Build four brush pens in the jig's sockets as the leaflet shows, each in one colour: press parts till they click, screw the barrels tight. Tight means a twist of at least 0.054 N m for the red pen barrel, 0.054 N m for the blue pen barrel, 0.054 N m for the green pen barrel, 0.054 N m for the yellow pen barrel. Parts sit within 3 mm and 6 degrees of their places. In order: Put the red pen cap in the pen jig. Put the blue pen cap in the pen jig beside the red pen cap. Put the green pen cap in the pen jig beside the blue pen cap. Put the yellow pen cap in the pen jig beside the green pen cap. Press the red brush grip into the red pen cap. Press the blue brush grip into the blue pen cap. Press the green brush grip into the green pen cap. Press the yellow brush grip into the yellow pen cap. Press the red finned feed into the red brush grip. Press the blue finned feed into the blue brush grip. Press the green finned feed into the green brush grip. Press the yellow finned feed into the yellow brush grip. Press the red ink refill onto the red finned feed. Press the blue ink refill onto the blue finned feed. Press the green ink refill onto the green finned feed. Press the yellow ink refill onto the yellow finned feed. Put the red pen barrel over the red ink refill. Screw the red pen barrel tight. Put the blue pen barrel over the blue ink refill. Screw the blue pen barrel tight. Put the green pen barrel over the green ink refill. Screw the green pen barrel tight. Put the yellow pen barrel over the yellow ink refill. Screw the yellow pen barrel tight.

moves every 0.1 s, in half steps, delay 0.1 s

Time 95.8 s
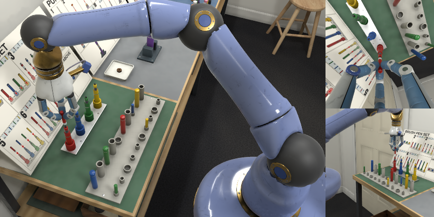C549 R445660379500600500520500402004t500491646i509505646m491505646e526592385

R500508500
R500508500
R500508500
R500508500
R500506500
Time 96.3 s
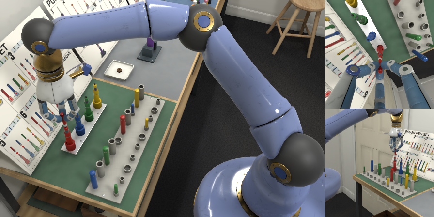C549 R445662379500600500520500402004t500491646i509505646m491505646e526593386

R500506500
R502506501
R502508501
R500506500
R500506500
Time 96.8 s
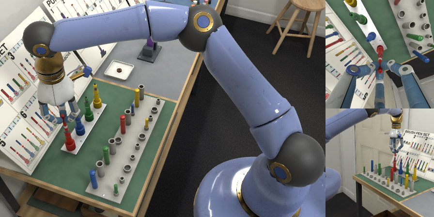C549 R445663379500600500520500402004t500491646i509505646m491505646e526593386

hold
R500500500
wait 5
R499502502t500506497i492495495m510495494
Rt500502499i497498498m504498498
Rt500499500i500501500m499500500
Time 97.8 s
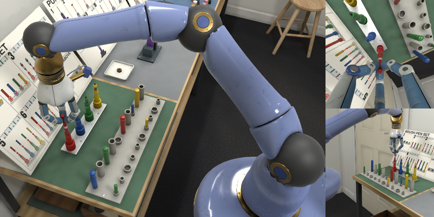C549 R445664379500600500520500402004t500491646i510505646m491505646e526593386

R500500500t500499500i501501500m499501500
R500496500t500498500i501501500m499501500
R502488501t500498500i502501500m498501500
R503464502t500495500i504502500m496502500
R510446507t500495500i504502500m496502500
R537460530t500496500
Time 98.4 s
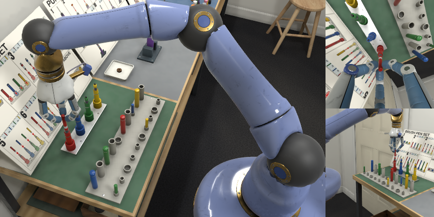C549 R445660380500600500520500402012t500487646i513507646m488507646e526592386

R566488555m498501500
R583514569t500499500
R584528568
R583538567
R581542565e572492531
